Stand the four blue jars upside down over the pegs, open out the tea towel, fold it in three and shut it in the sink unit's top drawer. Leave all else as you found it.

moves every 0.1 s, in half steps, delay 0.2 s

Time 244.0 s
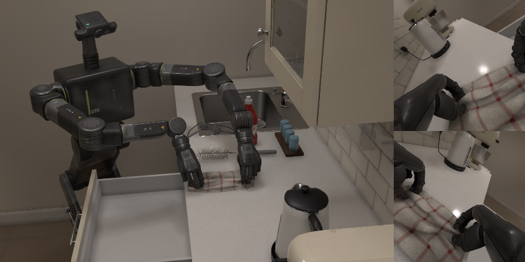C526 R492737618518598503525498403012t515532625i524557626m506562625r490540566l479539560e399684623 L535737621495600497478502598008t514467625i524443626m507444626r490460566l479461559e512670718

Rt499506499i499493499m500495500 Lt501493499i500508498m500502499
R495506504t499507499m500501500 Lt500494499
Rt499503499i499496499m500499500 Lt502484495i497509497m499509496r500500499l500500499
Rt501517494i497492496m499492497r500500499l500500499 Lt503471488i495515494m498516492r500500497l500500497
Rt503530487i495485494m499485494r500500497l500500497 Lt505461480i493519491m497520489
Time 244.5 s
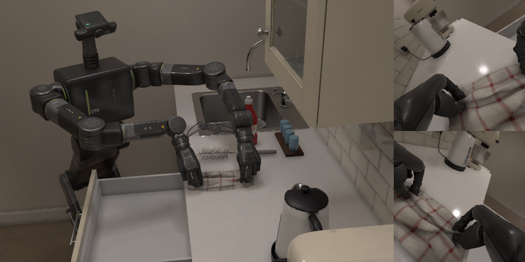C526 R492737619518598503525498403005t516535625i525552626m507559625r490540566l479539560e399684623 L535737622495600497478502598002t515465625i525449626m507446626r490460566l479461559e513669720

Rt504539480i494482491m499482491l501500497 Li492519491m497520488r500500497l501499497
Ri495482491r500500497 Li491517492r500500497l501499498
Rr500500497l501501498 Lt505461480i492519491l501499498
Rm503489494l500500498 L498506504503500499500r500500497l500500498
R495502502r500500497l500500498 L499502506l500500498
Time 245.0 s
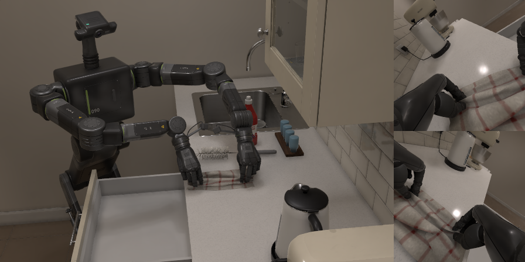C526 R492737619518598503525498403000t515538624i524551626m501551623r490540563l479539557e399684623 L534737622495600497478502598000t515464625i524450626m507448626r490460561l479460555e513669720

R494482512r500500497l500500498 L499482515r500499497l500500498
R492456525l500501498e505470498 L497458528l500499498
R489432535r500501498l500501498 L493430537r500499498l500499498
R485418539r500501498l500501498 L485416542r500499498
R476416539 L479412541e501456550
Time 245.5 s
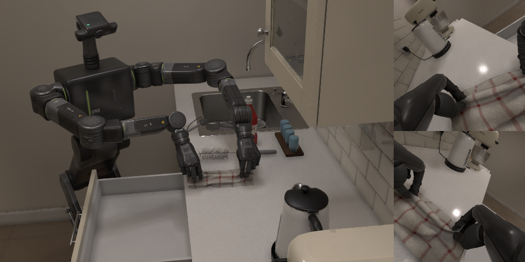C526 R491731622518598503525499403000t515538624i525551626m501552623r490540559l479540553e399682623 L534732625495600498478501598000t515464625i525450626m507449626r490459558l478459552e513667723

R470418536r499501499l500501498 L473414540r500499499
R469422534e496444495 L470420536r499498499
R472430533r499501499e497426501 L474428534
R477442527r500502499e497428505 L479440528
R482458518 L485454521
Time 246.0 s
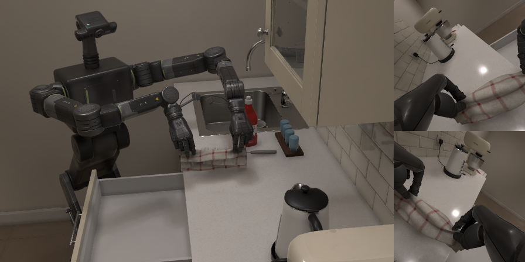C526 R485710632518598503525498403000t515538624i525551626m501552623r490541557l478542551e398670621 L528711636495600497478502598000t515464625i525450626m507449626r490457556l478458551e514657736

R488480510 L489476512
R495490502
L497494501
hold
hold
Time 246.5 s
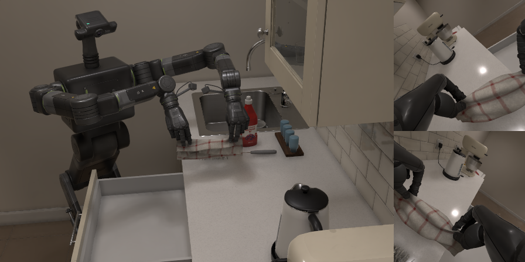C526 R483703636517598503525499403000t515538624i525551626m501552623r490543556l478542550e397659621 L526703639495600498478501598000t515464625i525450626m507449626r490457556l478458551e514654741

hold
R495498502
hold
hold
hold
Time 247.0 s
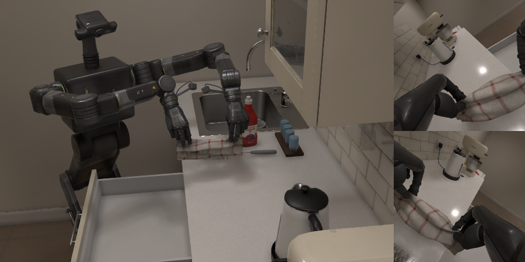C526 R482703636517598503525499403000t515538624i525551626m501552623r490543556l478542550e397659621 L526703639495600498478501598000t515464625i525450626m507449626r490457556l478458551e514654741

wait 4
R462496496 L464498495
R426496491 L429498491
R397498486e432496448 L399496487e494478490
R387498483e423496448 L389494484
R385498484e418484454 L385496484
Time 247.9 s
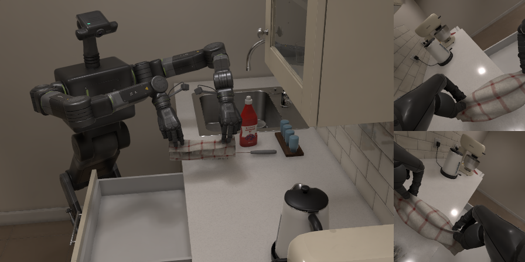C526 R473703635518598503525498403000t515538624i525551626m501552623r490543556l478542550e392660617 L516703638495600498478501598000t515464625i525450626m507449626r490457556l478458551e514653741

R386498487e413470463 L386498487
R387496488e409472467 L386496487
R386502487 L386500487
R391504485 L391502485
R397512486 L397512486
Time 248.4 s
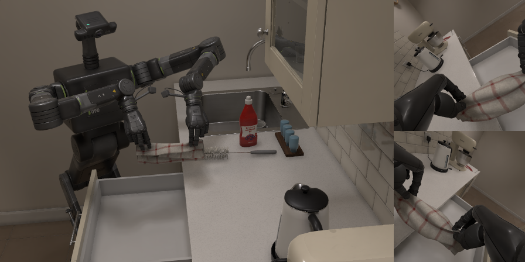C526 R442703630518598503525498403000t515538624i525551626m501552623r490543556l478542550e368655604 L486703634495600498478501598000t515464625i525450626m507449626r490457556l478458551e511645733

R411532490 L411532490
R428552495 L428550495
R446574500e457540492 L446574500e490520445
R461590502e474550494 L462592503e496536451
R471602503e485562495 L473604504e503556454
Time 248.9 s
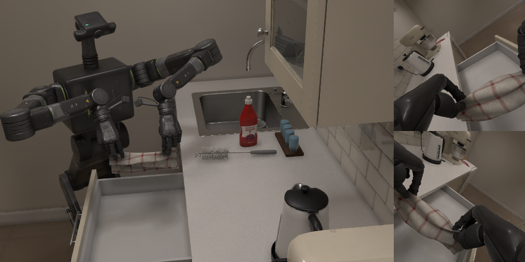C526 R419712627518598503525498403000t515538624i525551626m501552623r490543556l478542550e346661599 L462711631496600498478501598000t515464625i525450626m507449626r490457556l478458551e507643718

R481608502e492568498 L481610502e502568456
R488610496e493564501 L488610496e499572462
R494606490e491566504 L496608491e498576465
R499590475e479560505 L499592475e489566465
R502572456 L504574457e485552463
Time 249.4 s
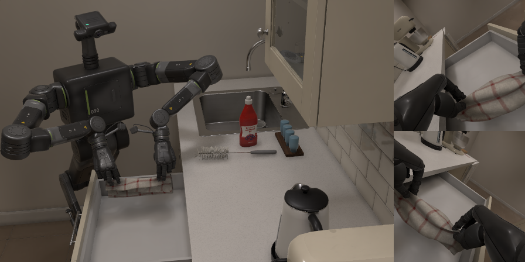C526 R413740627517598504526499403000t515538624i525551626m501552623r490543556l478542550e341676598 L456740630495600498478501598000t515464625i525450626m507449626r490457556l478458551e506658706

R504562444 L506562445e475546456
R506556436 L507556438e473542457
R505554433 L506556436e467542454
R505554433 L506556436e465542455
R506550440 L507550443e464538460
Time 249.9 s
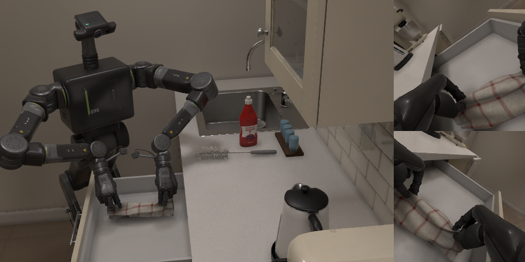C526 R414759614517598504525499403000t515538624i525551626m501552623r490543556l478542550e335686599 L457759616495600498478501598000t515464625i525450626m507449626r490457556l478458551e501672695

R505544446 L507544450
R503536459 L507536461
R503526472 L504528475
R503512486 L504514488m497519489
hold
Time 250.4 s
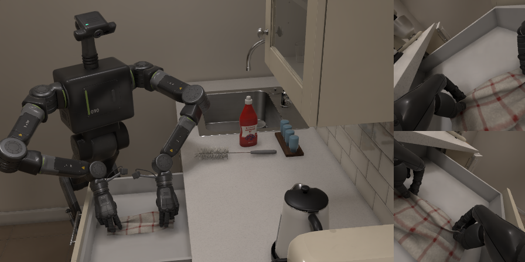C526 R415772600517598504526499403000t515538624i525551626m501552623r490543556l478542550e332690600 L458771603495600498478501598000t515464625i525450626m507449626r490457556l478458551e492681685

hold
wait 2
Rt505535482 L504502500
R500502496t503523490i497492496m504496497r500499502l500499501 L505502498t503474489i497507497m499508494r500501502l500500501
R502502492t500496499i501512500m504514501r500499504l501499503 L505502496t501500498i501487502m500487499r500502506l501502505
R503502490t500477501i500525500m502522502r500497507l501498507 L505502494t500519499i500473500m500478499r500501506
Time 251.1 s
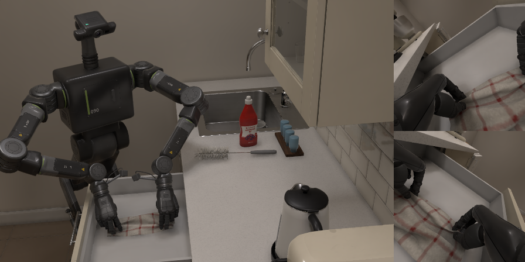C526 R415772599518598504526499403000t515538624i525551626m502552623r490543556l478542550e332690600 L458772602495600498478501598000t515464625i524450626m506449626r490457556l478458551e491683684

R505500491t499473501i501525500m502525502r500498508l500499505 L505500494t500525500i500475500m499474500r500502508l501502506
R504498493t499473500i499520499m502519501l500499503 L502498496t500527500i498482498m500481500
R503498495t499481498i498508499m502512500r500500502l500500502 L500498496t500519499i499491498m500491500
R503498495t499486499m501507500r500500501 L500498496t500512499i500497499m500498500l500500501
R504498493t499490499r500500501l500500502 L501498494l500500501e499514502
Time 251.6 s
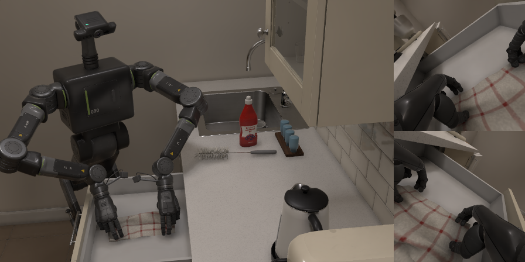C526 R415773597517598504525499403049t516515624i525578625m507579625r490540565l478540557e332690600 L459772600495600498478501598050t515487624i524422626m506421625r490460565l479461558e490683683

R504498493t500507500i500496500m499497499 L501498494t499502499i500501500e502518505
R505498494t501526498i500490499m499488498r500501498l501500499 L503498495t500495500i500501500
R503498495t502539494i499484498m499482496r500500497l501500497 L503496495t500492501
R503498495t502535491i499485497m499483496r500500497 L501496494t500491501
R503498495t501518495i499489498m500489498r500500497l501500498 L501498494t500493501
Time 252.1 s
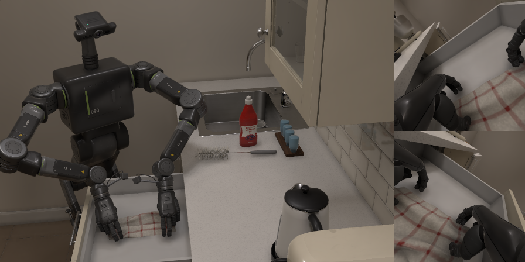C526 R416773595517598504525499403038t516521623i523573624m506576624r490541565l479540558e332690600 L459773598495600498478501598057t515493623i524421625m506420625r490460566l478461559e490685683

R503498495t500501501i500495500m500495501r500500497l501501498 L503498495t500495501
R503498495t499492505i500499501m500499502r500500497l500501498 L503498495t500496501
R503496495t499491504m500500502r500500497l500500498 L503498495
R504494493t499493503i501500501r500500497l500500498 L503496495
R503482490t499495502m500500501r500501498l500501498 L502484492t500499500
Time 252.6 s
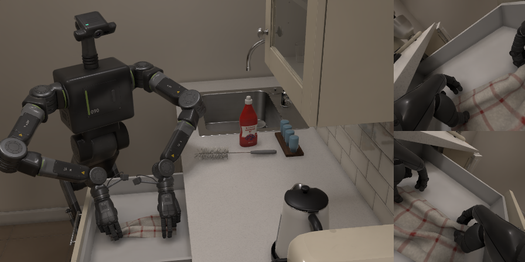C526 R417773593517598503525499403008t516539620i523561623m506563623r490540560l479540554e333690600 L460772596495600498478501598049t515484625i524421625m506420625r490460566l478461559e488685682

R503468490t499496502m500500501l500501499e500476496 L503468490
R503454490i500500501r499501501l500500501 L504452488t500502499
R503442490t500498501r499500502l500499503 L503442490
R502420496t500495501i500505501m500503501r500499508l501498507 L502422496e508448502
R501404507t500490501i500511500m500509501l500499506 L500406509t500501500e515434510
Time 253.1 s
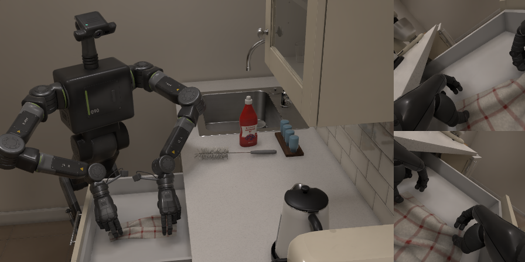C526 R417765589518598503525499403016t515532624i523562625m506563624r490541559l479541553e332686599 L460765592495600498478501598048t515484624i524421625m506420625r490460566l478461559e488682681

R499400520t500485500i500515500m500514500l500499504 L499398520e521432520
R498404530t500487500i500513500m500513500 L498402530e524436528
R498404535 L498404535e524440532
R500410536 L497412537e520446531
R500430531 L498430530e513456527
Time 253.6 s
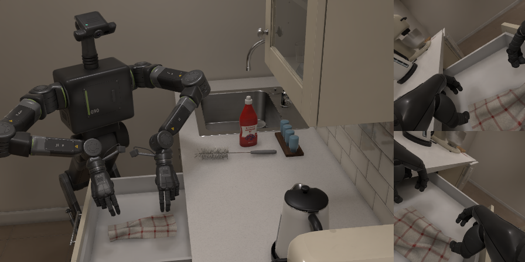C526 R417741593518598503525498403046t515517624i523577625m506578625r490540566l478539560e328674599 L460740596496600497478502598050t515486624i524421625m506420625r490460566l478461559e493666685

R498452521 L500450522e508466520
R501472512 L501474512e505484512
L499492506
hold
hold
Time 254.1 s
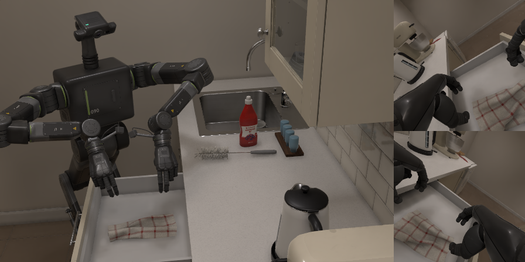C526 R417727599518598503525499403050t515514624i523579625m506579625r490540566l478539560e327666599 L460727602495600498478501598050t515486624i524421625m506420625r490460566l478461559e497655692

hold
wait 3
R503498504 L503498504
hold
hold
L501498503
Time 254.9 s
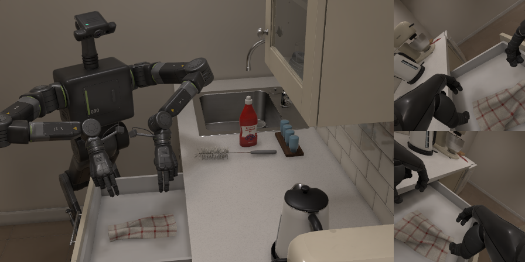C526 R417727599517598503525499403050t515514624i523579625m506579625r490540566l478539560e327666599 L460727602495600498478501598050t515486624i524421625m506420625r490460566l478461559e497655692

hold
R500502504 L499502506
R496526516502500501500 L495526522502500501500
R494554529504500500500 L493554539504500500500
R494574535506500501500e513536497 L491576554506500501500e516532508
R493582539506500501500e517540497 L489584562506500501500e513538509
R492588543506500501500e516548499 L488588563506500501500e516546508
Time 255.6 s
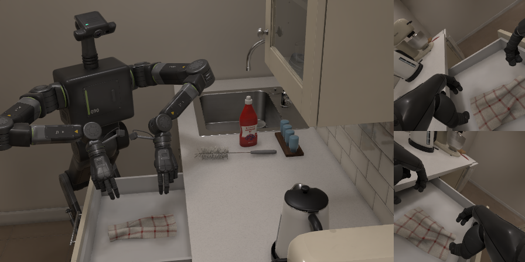C526 R416733602517598505525500403050t515514624i523579625m506580625r490540566l478539560e328669599 L459733606495600499478499598050t515486624i524421625m506420625r490460566l478461559e498658693

R490588542507500499500e515552501 L487588561506500501500e510550507
R492584529 L489586548506500501500
R495582520504500500500 L493582532504500500500
R498570508 L497568514
R499554502e511528505 L499556502
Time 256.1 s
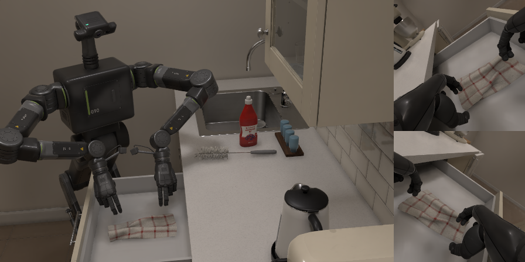C526 R414757612517598511526506404050t515514624i523579625m506580625r490540566l478539560e332682599 L456756621494600505478494597050t515486624i524421625m506420625r490460566l478461559e501670695

R498538499e509520505 L500540500
R499528502e507516504 L499526502
R498516508 L499516506
R498506517 L499506511
R498502530 L499502520
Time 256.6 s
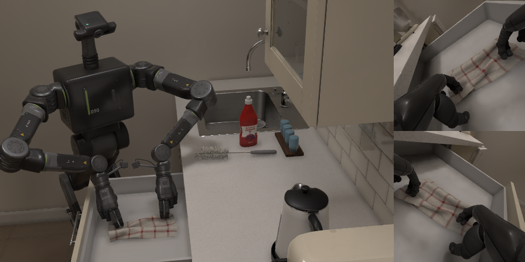C526 R414771612516598512525508404050t515514624i523579625m506580625r490540566l478539560e334690600 L456771623494600506478493597050t515486624i524421625m506420625r490460566l478461559e500681694

R498500539 L499500524
R496500543 L498498526
R495500545m501499501 L498498526m500501500e505496507
R495500545e521512502 L498498526
R496500543 L499498524
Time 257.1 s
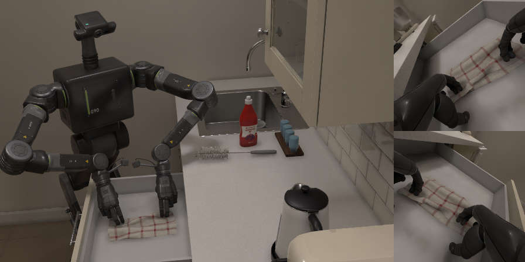C526 R413772620517598512525507404050t515514624i523579625m506580625r490540566l478539560e337693601 L456772627495600506478493597050t515486624i524421625m506420625r490460566l478461559e502682697

R496500543 L497498523
R496500538 L496498521
R498500526m499500500 L497498514
R498500513 L500498509
hold
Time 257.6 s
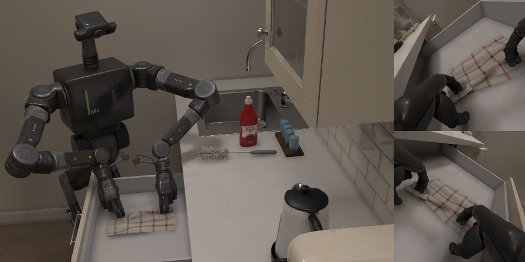C526 R413772630517598512525507404050t515514624i523579625m507579626r490540566l478539560e341697601 L455772633495600506478493597050t515486624i524421625m506421625r490460566l478461559e504682700

hold
hold
hold
R499476502 L500474500
R500450500e499470493 L499448497m500499500
R501434489498500499500e496458491 L500434491
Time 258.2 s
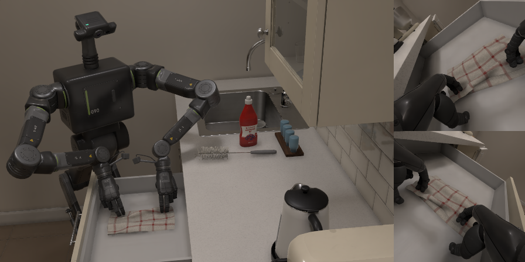C526 R412771632517598512525507404050t515514624i523579625m506579625r490540566l478539560e342698602 L455772635494600506478493597050t515486624i524421625m506421625r490460566l478461560e504682701

R502430479e489452490 L503432481498500499500
R506424467496500500500 L507424468496500500500
R508416457494500499500 L508416457496500500500e493446492
R508414453494500499500 L508412453494500499500m500501500e489438490
R508414453496500500500 L508412453494500499500
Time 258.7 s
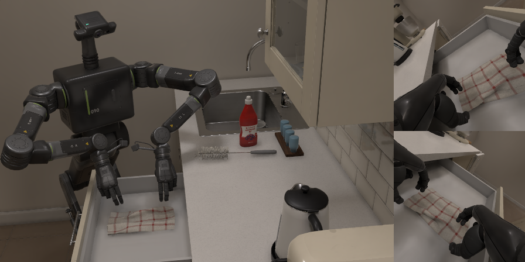C526 R414753626517598509525505403050t515514624i523579625m506579625r490540566l478539560e339687599 L456753629495600504478495597050t515486624i524421625m506420625r490460566l478461560e505671701

R507414454495500502500 L507414454494500499500
R507420456493500501500 L507422459496500500500
R506436465 L507436468496500500500
R505454478e488470501 L505454478
R504474488498500499500 L504474488e495486497
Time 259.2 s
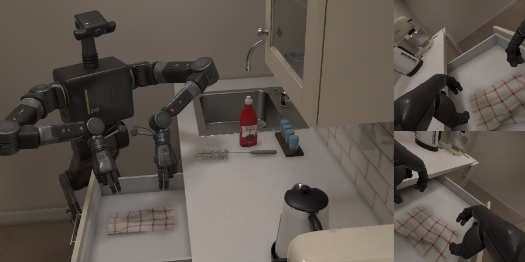C526 R416731613517598504525500403050t515514624i523579625m506579625r490540566l478539560e333672598 L459731616495600499478500598050t515486624i524421625m506421625r490460566l478461559e502657699

R500488496 L502488496e496492498
Le498496499
hold
hold
hold
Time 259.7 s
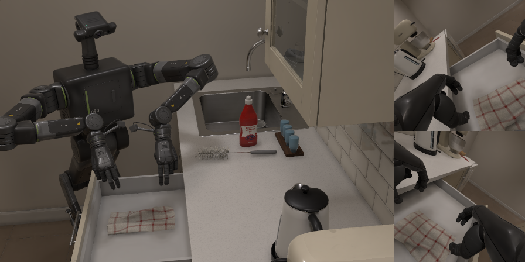C526 R416727610517598504525499403050t515514624i523579625m506579625r490540566l478539560e331668598 L459727613495600498478500598050t515486624i524421625m506421625r490460566l478461560e501654699

R488500485505494494500t500503500i500497500m500497500
R473502464512486486500t500504500i500498500m500498500
R457506451514482478500t501516498i500493499m500493498r500501498l501501498 L497496501498500499500
R448508451512478472500t500503500i500497500m500497500r500501500l501500500
R440508458507478468500t501511498i500493499m500493499r500500499l500500499 L499498502
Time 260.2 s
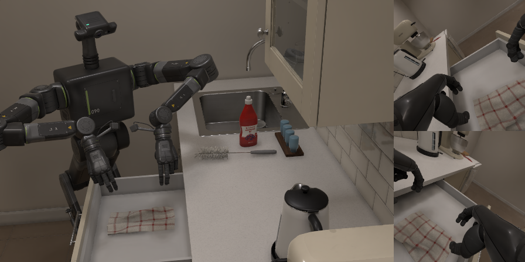C526 R413727605523597510532502405045t515517624i523577625m506577625r490540566l478539560e321669600 L459727613495600498478501598050t515486624i524421625m506421625r490460566l478461560e501654699

R436510467504480466500t499495501i500501501m500501501r500500501l500500501
R434514480499480466500i500501500
R433516491498482465500l500500501
R432516501493482465500t500497500i500501500
R435516509488484467500
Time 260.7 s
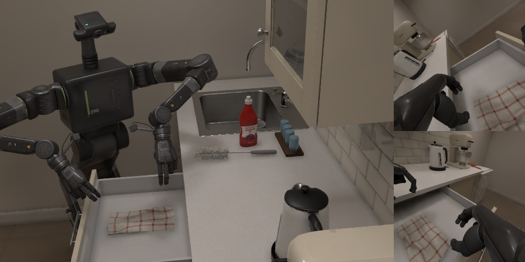C526 R397730596547586522550494413037t515521624i524574625m506574625r490541566l479539559e288675617 L459727613496600498478501598050t515486624i524421625m506421625r490460566l478461560e501654699

R442514513487488473500
R452512514487490478500
R459514515486490479500
R452518518480490477500e475512541 Le499500497
R445524519477490475500e482506536
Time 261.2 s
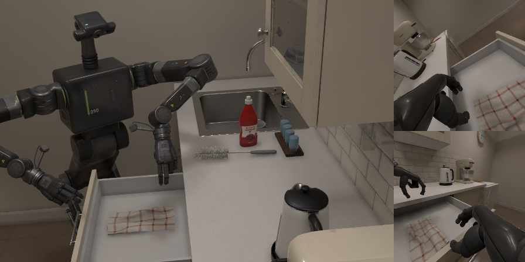C526 R382734598565573520556472422040t515519624i524574625m506574625r490541566l479539560e273674634 L459727613496600498478501598050t515486624i524421625m506421625r490460566l478461559e501654699

R445534519473488477500e496498512
R453538517471486478500e509496482
R464546513472484481500e524504461
R475550510471484483500
R485548508470484485500
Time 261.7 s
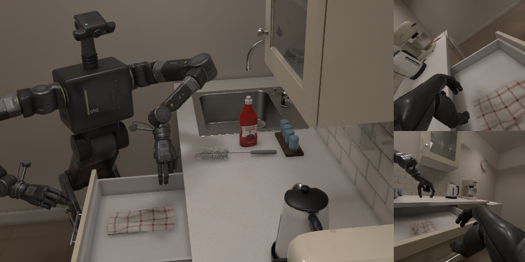C526 R368743603578562511555443439040t515519624i524574625m506574625r490541566l479539560e270675639 L459726613496600498478501598050t515486624i524421625m506421625r490460566l478461560e501653699

R493548505470482485500e549536444
R498546504471482483500e545552456
R502546505471484483500e546560463 L501498503
R503542504471484483500e548558468
R505540503471484483500
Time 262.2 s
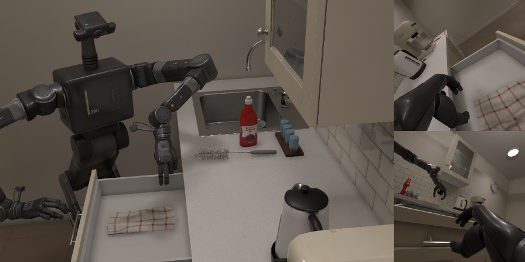C526 R365756603585552508551421467040t515519624i524574625m506574625r490541566l479539560e281683624 L459726613496600498478501598050t515486624i524421625m506421625r490460566l478461559e501654699

R505538503471486483500
R504536502472488484500
R503530504477490488500
R507520504482492491500
R531508505
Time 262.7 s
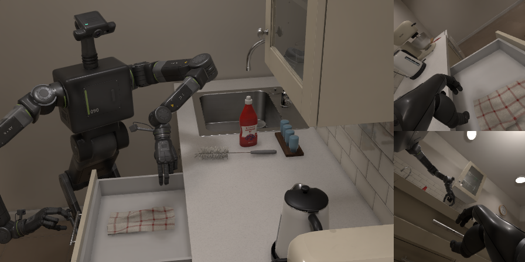C526 R366767604592540507540408496040t515519624i524574625m506574625r490541566l479539560e294699618 L459727613496600498478501598050t515486624i524421625m506421625r490460566l478461560e501653699

R555500506
R562496507
R555498506
R554498505e524506488
R557496507
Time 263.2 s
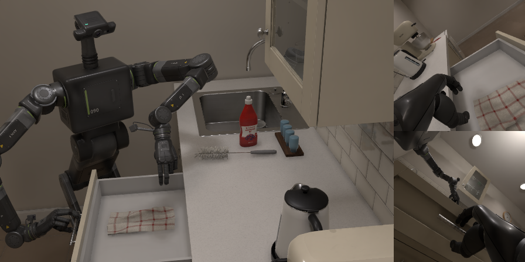C526 R377769605592537508537407502040t515519624i524574625m506574625r490541566l479539560e300704616 L459727613496600498478501598050t515486624i524421625m506421625r490460566l478461560e501653699

R580498509
R600498511
R612498510i501504501
R615498512e562522484
R615498512i501505501e568522485
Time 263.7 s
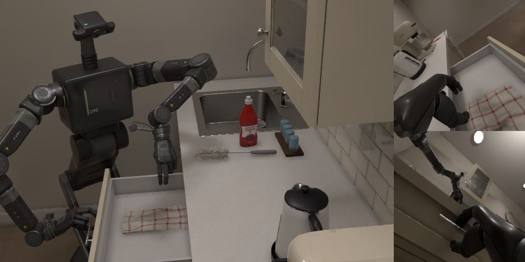C526 R396768606593537507537407502038t515519624i523572625m506573625r490541566l479539560e308707613 L459727613496600498478501598050t515486624i524421625m506421625r490460566l478461560e501653699

R615498512m501502500e568524490
R615498512i501506501e570526495
R613496512m500501500e575524498
R614496513
R614496513i501506500m499499500
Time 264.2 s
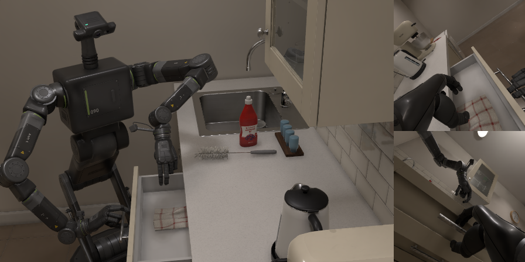C526 R426769608593537508537407502039t515519624i524573625m507575625r490541566l479539560e325713611 L459727613496600498478501598050t515486624i524421625m506421625r490460566l478461560e501653699

R614496513
R614496513i501507501
R613496512e597516520
R613496512e601512527
R605496511i501507501
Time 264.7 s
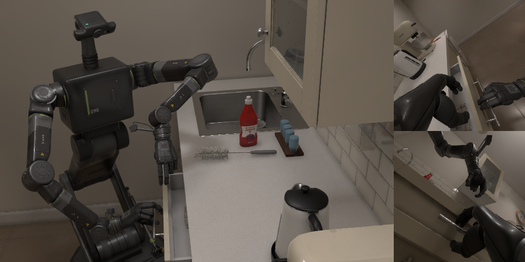C526 R455769611593537508537407502039t515519624i524573625m506574625r490541566l479539560e347720613 L459727613496600498478501598050t515486624i524421625m506421625r490460566l478461560e501653699

R589496510i501508501
R565496508
R544496507
R531498505
R527498505
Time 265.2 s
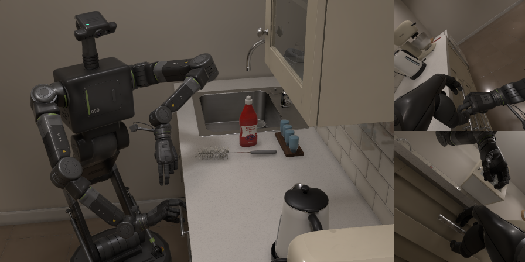C526 R478768613592537508537407502041t515519624i524577626m506574625r490541566l479539560e369723622 L460727613495600498478501598050t515486624i524421625m506421625r490460566l478461560e501653699

R525498504i500499499
R521498502i499495499
R519500503i499496500
R514502503499500502500i499497501
Ri500500501
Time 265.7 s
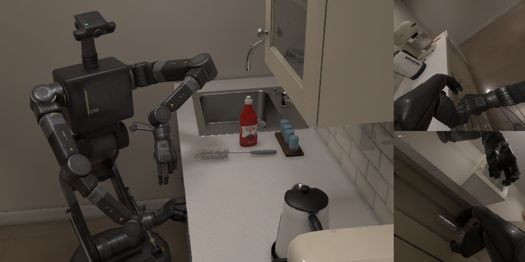C526 R483768613593536508536407502040t515519624i524574624m506574625r490541566l479539560e377724627 L459726613496600498478501598050t515486624i524421625m506421625r490460566l478461560e501653699

Ri500502501
R505502503m501501501
R479500501i500504501
R447494498m501501501
R418486494e406480434
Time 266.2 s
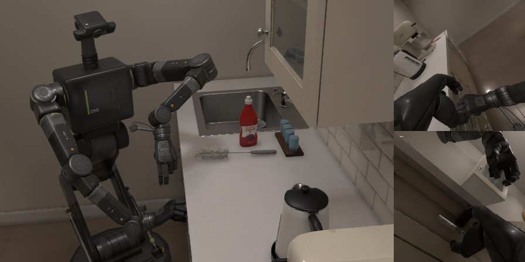C526 R483768613593536508536407503039t515519624i523573625m506574625r490541566l479539560e378724628 L459727613496600498478501598050t515486624i524421625m506421625r490460566l478461560e501653699

R406484495i501500500e406476443
R421488496m499500499
R445490497
R471496499i500499500
R489498499
